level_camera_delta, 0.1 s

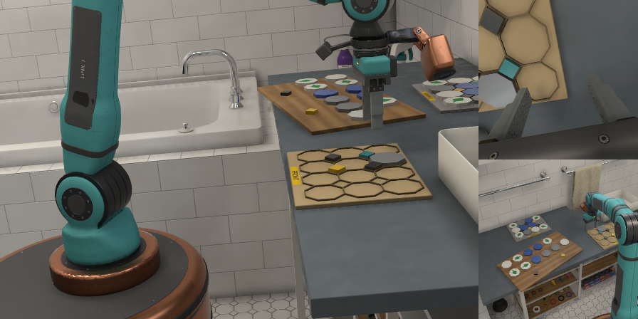R 220 352 1226, 0 100 -1, -2 1 100, 68. Camera 415, -3 32 95, 100 9 0

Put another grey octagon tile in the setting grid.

R495495566501496500500
